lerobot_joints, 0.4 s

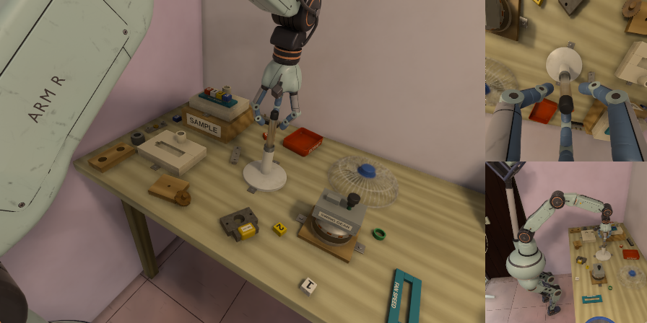R joints 29 34 71 7 67 -85, 518 -274 197, 2 3 -100, 59 81 3, 45, tips 0 -31 146, 27 15 147, -26 15 147. Torso joints 253. Camera -80 -249 529, 78 6 -63, 13 -99 7
{"j1.pos": 28.7, "j2.pos": 34.2, "j3.pos": 70.8, "j4.pos": 6.8, "j5.pos": 67.0, "j6.pos": -84.8, "grip.pos": 32, "thumb_x.pos": 0.0, "thumb_y.pos": -30.8, "thumb_z.pos": 146.5, "index_x.pos": 26.7, "index_y.pos": 15.4, "index_z.pos": 146.7, "middle_x.pos": -26.2, "middle_y.pos": 15.4, "middle_z.pos": 146.5, "t1.pos": 252.5}

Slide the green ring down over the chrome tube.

{"j1.pos": 30.6, "j2.pos": 31.8, "j3.pos": 65.6, "j4.pos": 6.2, "j5.pos": 74.7, "j6.pos": -87.6, "grip.pos": 32, "thumb_x.pos": 0.0, "thumb_y.pos": -31.2, "thumb_z.pos": 146.4, "index_x.pos": 27.7, "index_y.pos": 15.8, "index_z.pos": 146.8, "middle_x.pos": -27.0, "middle_y.pos": 16.3, "middle_z.pos": 146.4, "t1.pos": 252.5}
